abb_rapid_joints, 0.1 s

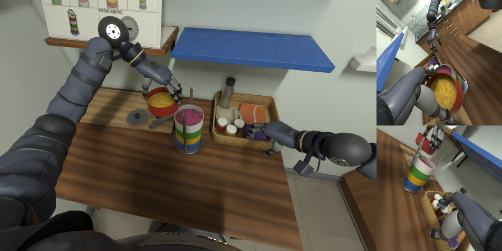R joints 60 81 -76 135 57 -33 24, 427 -196 148, 18 17 -97, 72 65 24, 59, tips 15 10 125, 24 84 126, 7 84 126, -10 40 66, -21 39 60. L joints 59 36 -34 97 95 -100 -41, 497 156 248, -2 -1 -100, 5 100 -1, 96, tips 16 14 122, 21 -110 122, 4 -107 126, -12 -103 122, -28 -98 106. Torso joints 692. Base. Head 8 52. Camera 125 11 596, 61 9 -79, 14 -99 0
T_ROB_R: MoveAbsJ [59.7,80.5,-76.2,135.2,56.8,-33.2,23.8], vmax, fine, tool0;
T_ROB_R: g_MoveTo 59.2;
T_ROB_R: Set_thumb [14.7,9.7,124.9];
T_ROB_R: Set_index [23.9,83.7,125.8];
T_ROB_R: Set_middle [6.7,83.9,125.6];
T_ROB_R: Set_ring [-9.7,40.4,66.4];
T_ROB_R: Set_little [-20.9,39.1,59.6];
T_ROB_L: MoveAbsJ [58.9,36.3,-33.7,96.9,95.0,-100.4,-40.6], vmax, fine, tool0;
T_ROB_L: g_MoveTo 96.0;
T_ROB_L: Set_thumb [16.0,14.0,122.2];
T_ROB_L: Set_index [21.5,-110.2,122.4];
T_ROB_L: Set_middle [4.3,-107.1,125.5];
T_ROB_L: Set_ring [-11.6,-103.3,122.0];
T_ROB_L: Set_little [-27.6,-98.2,105.5];
Set_torso [691.9];
Set_base [0.0,0.0,0.0];
Set_head [8.0,52.0];

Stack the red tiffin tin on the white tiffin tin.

T_ROB_R: Set_thumb [14.8,9.7,124.9];
T_ROB_R: Set_index [23.9,83.8,125.7];
T_ROB_R: Set_middle [6.6,83.8,125.6];
T_ROB_R: Set_ring [-9.8,40.2,66.6];
T_ROB_R: Set_little [-21.3,39.6,58.7];
T_ROB_L: MoveAbsJ [59.5,34.6,-34.8,97.4,93.9,-99.9,-38.9], vmax, fine, tool0;
T_ROB_L: g_MoveTo 92.4;
T_ROB_L: Set_thumb [11.1,-14.5,124.0];
T_ROB_L: Set_index [17.1,-81.0,128.5];
T_ROB_L: Set_middle [6.2,-83.1,126.2];
T_ROB_L: Set_ring [-8.3,-95.8,123.1];
T_ROB_L: Set_little [-27.5,-99.5,104.4];
Set_head [8.2,52.0];
